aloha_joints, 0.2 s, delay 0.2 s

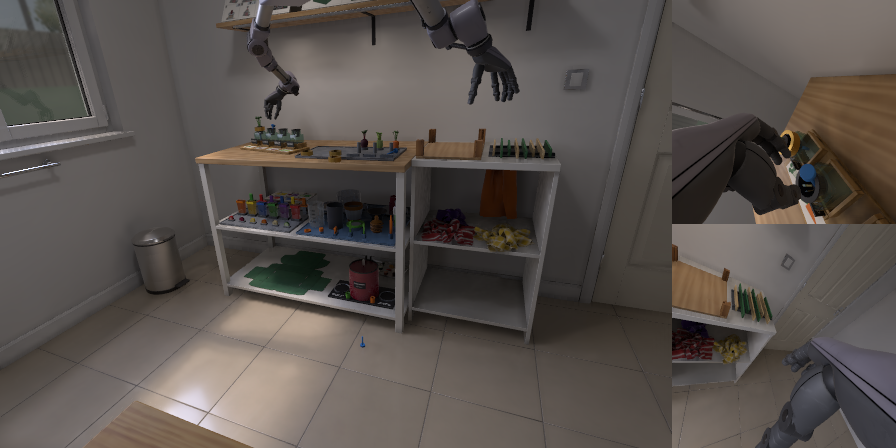R joints -42 67 107 27 -23 42, 354 -517 1130, 0 0 -100, 100 0 0, 96, tips 15 -12 123, 26 105 124, 5 106 125, -16 106 122, -40 102 103. L joints -18 48 60 21 -74 97, 108 745 1028, -31 -13 -94, 38 -92 0, 36, tips 15 -22 124, 23 -73 126, 5 -72 125, -11 -40 66, -27 -38 59. Torso joints 783. Base. Camera -520 -1294 1206, 40 84 -37, 89 -45 -6
[-0.318, 0.840, 1.041, 0.362, -1.297, 1.685, 0.38, 0.015, -0.022, 0.124, 0.023, -0.073, 0.126, 0.005, -0.072, 0.125, -0.011, -0.040, 0.066, -0.027, -0.038, 0.059, -0.730, 1.174, 1.861, 0.471, -0.406, 0.730, 1.00, 0.015, -0.012, 0.123, 0.026, 0.105, 0.124, 0.005, 0.106, 0.125, -0.016, 0.106, 0.122, -0.040, 0.102, 0.103, 0.783, 0.000, 0.000, 0.000]

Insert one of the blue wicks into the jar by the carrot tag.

[-0.267, 0.785, 0.950, 0.270, -1.204, 1.615, 0.37, 0.015, -0.021, 0.124, 0.023, -0.072, 0.125, 0.005, -0.072, 0.125, -0.011, -0.040, 0.066, -0.027, -0.038, 0.060, -0.730, 1.175, 1.861, 0.471, -0.406, 0.731, 1.00, 0.015, -0.012, 0.123, 0.026, 0.105, 0.124, 0.005, 0.106, 0.125, -0.016, 0.106, 0.122, -0.040, 0.102, 0.103, 0.783, 0.000, 0.000, 0.000]
